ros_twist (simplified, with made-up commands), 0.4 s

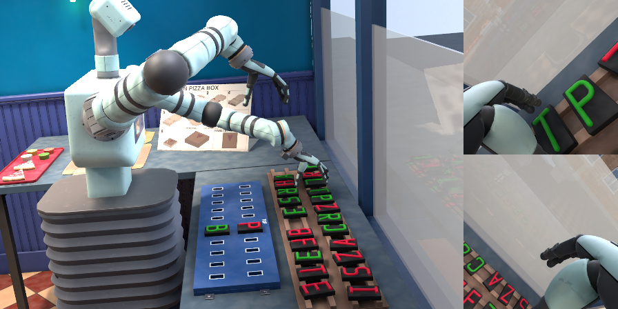R 440 -176 427, 0 0 -100, 100 0 0, 81, tips 13 -10 103, 18 89 104, 3 90 105. L 597 166 65, 0 0 -100, -100 -8 0, 81, tips 13 9 104, 18 -88 105, 3 -88 105. Base. Camera 349 -1604 743, 0 95 -30, 100 -2 -8

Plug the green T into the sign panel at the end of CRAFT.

right_twist: {linear: {x: 0.000, y: 0.000, z: 0.000}, angular: {x: 0.00, y: 0.00, z: 0.00}}
right_gripper: {position: 0.081}
right_thumb: {thumb_x: 0.000, thumb_y: 0.000, thumb_z: 0.000}
right_index: {index_x: 0.000, index_y: 0.000, index_z: 0.000}
right_middle: {middle_x: 0.000, middle_y: 0.000, middle_z: 0.000}
left_twist: {linear: {x: 0.058, y: 0.041, z: -0.012}, angular: {x: 0.00, y: 0.00, z: 0.01}}
left_gripper: {position: 0.081}
left_thumb: {thumb_x: 0.000, thumb_y: 0.000, thumb_z: 0.000}
left_index: {index_x: 0.000, index_y: 0.000, index_z: 0.000}
left_middle: {middle_x: 0.000, middle_y: 0.000, middle_z: 0.000}
cmd_vel: {linear: {x: 0.000, y: 0.000}, angular: {z: 0.000}}
